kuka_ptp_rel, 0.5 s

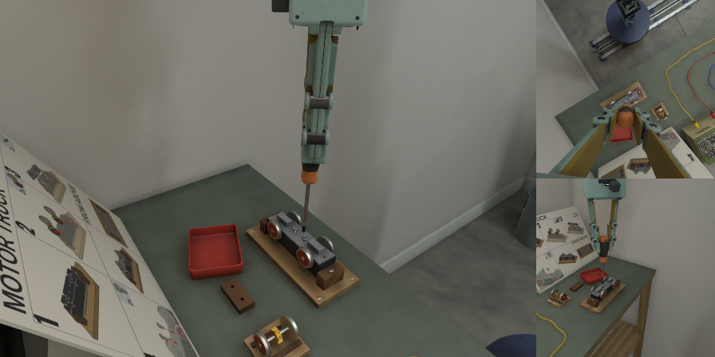R joints 34 34 104 -1 42 6, 652 -417 240, 0 -1 -100, 63 78 -1, 32. Torso joints 217. Camera 976 -64 477, -48 -69 -54, -82 57 0

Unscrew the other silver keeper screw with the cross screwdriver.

PTP_REL {A1 -0.60, A2 -0.06, A3 0.13, A4 0.00, A5 -0.23, A6 44.45}
GRIP(22.4)
